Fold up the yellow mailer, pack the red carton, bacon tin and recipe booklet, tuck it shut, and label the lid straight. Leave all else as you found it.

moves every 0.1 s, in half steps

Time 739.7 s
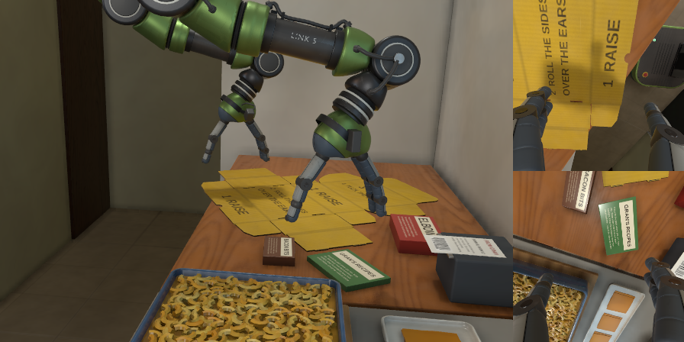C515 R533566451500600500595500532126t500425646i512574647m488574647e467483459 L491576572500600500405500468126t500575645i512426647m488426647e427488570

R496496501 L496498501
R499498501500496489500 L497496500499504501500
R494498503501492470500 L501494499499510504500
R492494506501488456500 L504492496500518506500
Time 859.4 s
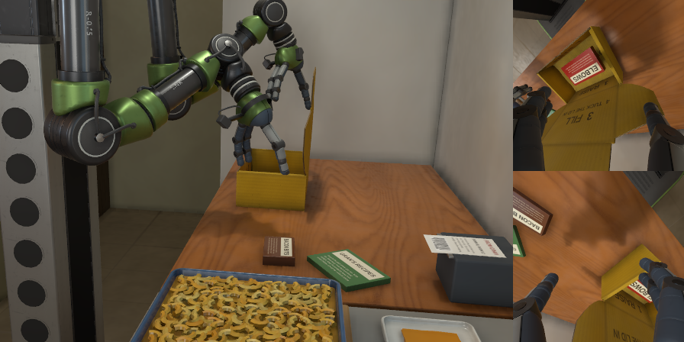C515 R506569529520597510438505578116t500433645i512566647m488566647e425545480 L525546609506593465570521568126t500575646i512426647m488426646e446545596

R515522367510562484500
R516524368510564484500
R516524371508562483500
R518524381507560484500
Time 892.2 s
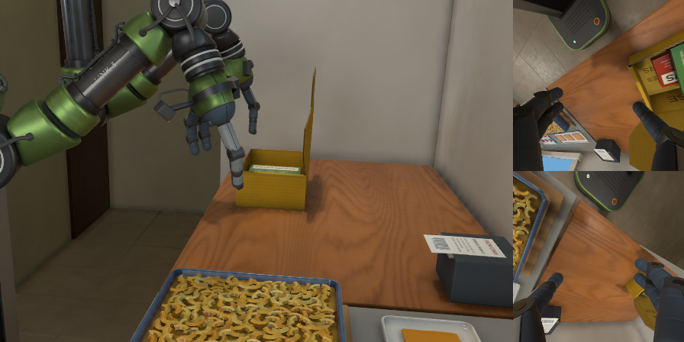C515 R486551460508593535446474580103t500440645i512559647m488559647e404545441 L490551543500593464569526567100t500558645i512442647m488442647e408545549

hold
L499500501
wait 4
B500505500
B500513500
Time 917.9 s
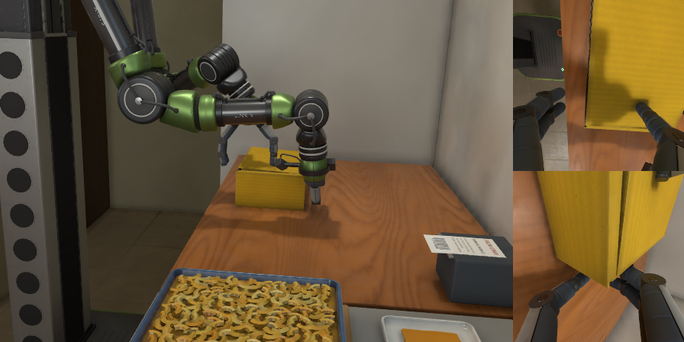C515 R539590555517567572503427568022t500480646i512518646m488519646e444537537 L498576566501600500599499487101t500563645i512445647m488445647e429543635

L496506501
Lt500497501
Lt500495501
Lt500494501
R499496501t500496500i500505500m500505500 L499500501t500493501i500503500m500503500
R501486496t500493500i500508500m500507500 L496490501t500486501i500511500m500511500
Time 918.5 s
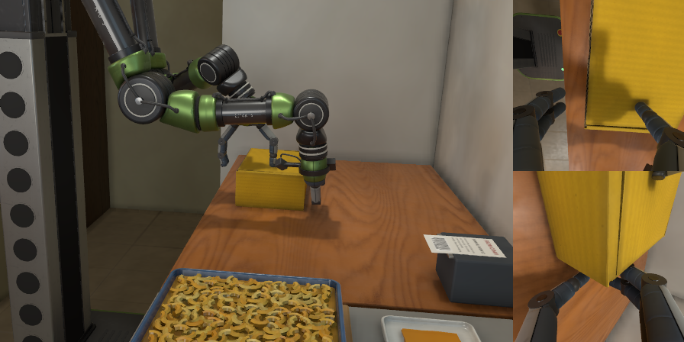C515 R539590555517567572503427568023t500479646i512519646m488520646e444537537 L498577566501600500599499487099t500562645i512445647m488445647e429543635

R505470489500502500500 L499478504t500486501
R514444471501510501500 L510464521t500487501i500511500m500511500
R519426452504520501500 L529456542497498500500t500489500i500511500m500511500
R523434422507536501500 L545460566t500489500i500512500m500512500
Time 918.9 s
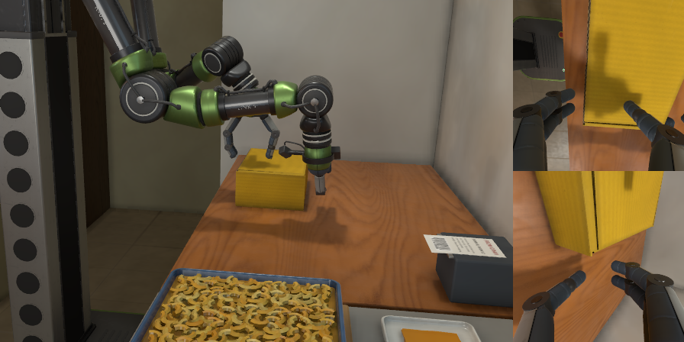C515 R542580549522567571508426567036t500473646i512526646m488525646e445536535 L501571571501600499599499487066t500543646i512461647m488461647e430543635

R521456398508550500500 L554468580496496499500t500489500i500512500m500512500
R519476382510558501500 L559476588496496499500t500488500i500512500m500512500
R518484378510560498500 L561478590494496497500t500488500i500513500m500513500
R518488378510560498500 L561478590494498497500t500487500i500512500m500512500
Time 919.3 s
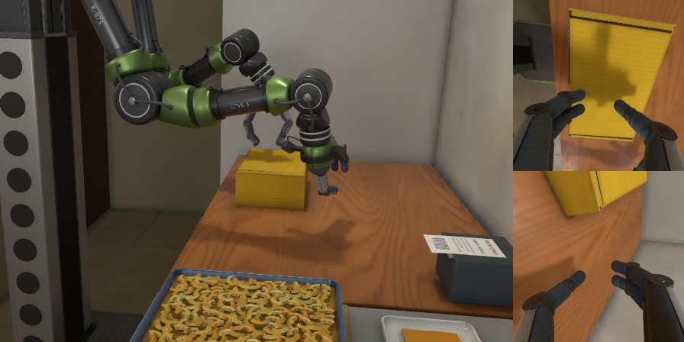C515 R546576529545563564529422556036t500473646i512526646m488526646e444536530 L511567585501600496599498490037t500529646i512475647m488475647e430544640

R518490378511560497500 L562478588494498497500t500489500i500506500m500506500
R518490378510560496500 L562478588494496497500t500494499i500504499m500504499
R518490378510560496500 L564480590t500497499i500503499m500503499
R519488379508560494500 L561478590496496499500t500498500i500502500m500502500
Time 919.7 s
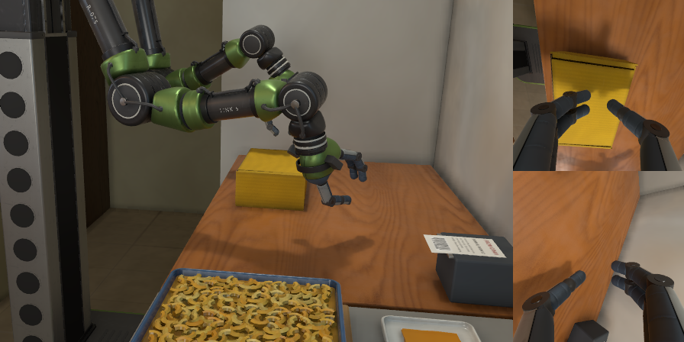C515 R550574507567558547545418537036t500473646i512526646m488526646e443535524 L522563600502600493600497491023t500521645i512481646m488481646e432543642

R519488379507560493500 L561478590496496499500m500501500
R519488379506560491500 L555480584494496497500
R518490381506560491500 L549484573
R519490382506562491500 L536488555
